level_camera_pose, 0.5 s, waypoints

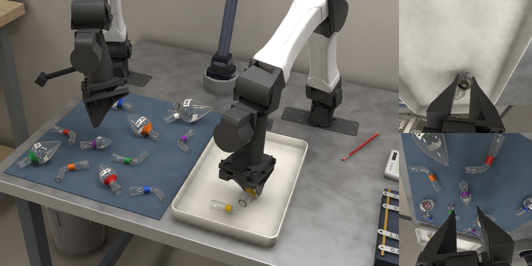R -216 657 972, 22 97 -9, -19 13 97, 47. L 143 716 812, -1 98 -18, 86 -8 -51, 28. Camera 738, 2 58 82, 100 -4 0
R446664493522597491481513597047 L536679453499598482586492449028

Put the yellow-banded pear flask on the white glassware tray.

L535681452497598480586492450018
